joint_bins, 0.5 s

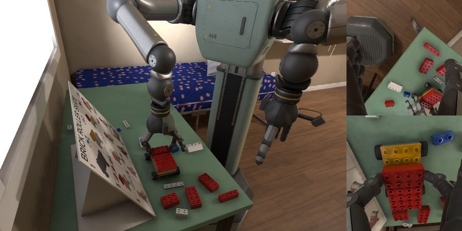R joints 94 8 -114 89 -67 5 23, 499 -7 66, -3 1 -100, -85 53 3, 57, tips 0 -39 144, 23 89 140, 0 35 146, -23 78 145. L joints 119 64 -123 135 -76 4 -22, 378 298 172, -1 0 -100, 100 -1 -1, 126, tips 0 76 145, 23 -74 147, 0 -74 147, -23 -74 147. Torso joints 681. Base. Camera 927 355 530, -70 -51 -50, -62 79 5

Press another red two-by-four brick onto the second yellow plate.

126 127 128 123 128 131 127 84 128 128 128 128 128 128 128 128 128 128 128 128 128 128 128 128 128 128 128 255 128 128 128 128 128 128 128 128 128 128 128 128 128 128 128 128
